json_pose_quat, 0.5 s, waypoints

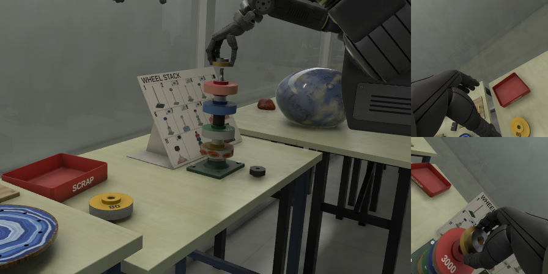R 476 -393 1067, 0 0 -100, 100 -4 0, 46, tips 13 10 105, 19 69 105, 3 68 105, -11 62 102, -24 64 92. L 566 -52 1225, 0 0 -100, -100 0 0, 81, tips 13 10 103, 18 -89 104, 3 -90 105, -11 -90 102, -24 -88 86. Base. Camera 112 876 1207, 29 -92 -27, -95 -31 5
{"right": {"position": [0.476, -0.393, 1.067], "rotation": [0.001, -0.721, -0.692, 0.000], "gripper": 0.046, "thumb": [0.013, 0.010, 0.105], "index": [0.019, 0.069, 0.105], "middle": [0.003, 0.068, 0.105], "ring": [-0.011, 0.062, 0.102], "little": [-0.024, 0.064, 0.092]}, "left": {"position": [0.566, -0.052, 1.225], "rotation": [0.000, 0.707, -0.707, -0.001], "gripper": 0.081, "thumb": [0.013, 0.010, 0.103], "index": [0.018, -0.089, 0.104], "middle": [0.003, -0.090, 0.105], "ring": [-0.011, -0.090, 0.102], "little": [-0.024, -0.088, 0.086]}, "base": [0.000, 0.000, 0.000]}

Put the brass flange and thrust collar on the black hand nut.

{"right": {"position": [0.476, -0.393, 1.072], "rotation": [-0.002, -0.718, -0.696, 0.001], "gripper": 0.031, "thumb": [0.014, 0.042, 0.096], "index": [0.017, 0.049, 0.102], "middle": [0.004, 0.057, 0.103], "ring": [-0.011, 0.058, 0.101]}}
